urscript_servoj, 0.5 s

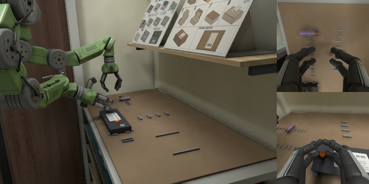R joints -68 -45 66 67 103 72 -35, 402 99 927, 85 15 -50, 17 -98 -1, 0, tips 19 -8 146, 18 5 146, -18 14 146, -18 -16 146. L joints 21 -18 79 45 130 134 -71, 468 346 944, 0 0 -100, 100 -1 0, 40, tips 18 28 146, 18 -28 147, -18 -28 147, -18 28 146. Torso joints 775. Base. Camera 184 -1042 1279, 29 92 -25, 95 -32 -5
servoj([-1.1783, -0.7856, 1.1488, 1.1757, 1.8055, 1.2513, -0.6151]) # right
rq_move(255) # right
set_thumb([0.019, -0.008, 0.146]) # right
set_index([0.018, 0.005, 0.146]) # right
set_middle([-0.018, 0.014, 0.146]) # right
set_ring([-0.018, -0.016, 0.146]) # right
servoj([0.3659, -0.3222, 1.3726, 0.7928, 2.2776, 2.3361, -1.2413]) # left
rq_move(173) # left
set_thumb([0.018, 0.028, 0.146]) # left
set_index([0.018, -0.028, 0.147]) # left
set_middle([-0.018, -0.028, 0.147]) # left
set_ring([-0.018, 0.028, 0.146]) # left
set_torso([0.775])
set_base([0.000, 0.000, 0.0000])

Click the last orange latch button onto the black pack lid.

servoj([-1.1783, -0.7768, 1.1370, 1.1676, 1.8031, 1.2420, -0.6005]) # right
rq_move(254) # right
set_thumb([0.019, -0.005, 0.145]) # right
set_index([0.018, 0.001, 0.144]) # right
set_middle([-0.018, 0.010, 0.145]) # right
set_ring([-0.018, -0.013, 0.145]) # right
rq_move(174) # left
set_index([0.018, -0.028, 0.146]) # left
set_base([0.000, 0.000, 0.0005])
